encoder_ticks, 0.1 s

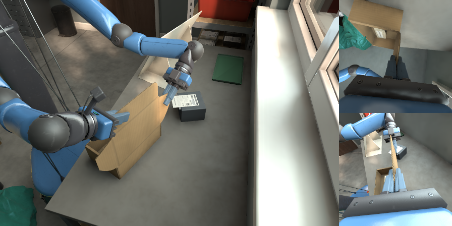R joints 3 46 67 63 -104 111, 675 -53 277, 0 86 -50, 100 -2 -3, 6. L joints 12 48 49 57 -105 -90, 675 155 181, -3 -83 -56, 100 -2 -2, 6. Torso joints 617. Base. Camera 1038 -349 738, -40 59 -71, 83 56 0
2081,2577,2809,2762,867,3311,6,2181,2595,2602,2693,852,1020,6,617,0,0,2048

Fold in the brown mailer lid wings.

2082,2534,2889,2756,892,3264,0,2181,2594,2604,2693,851,1020,0,617,0,0,2048
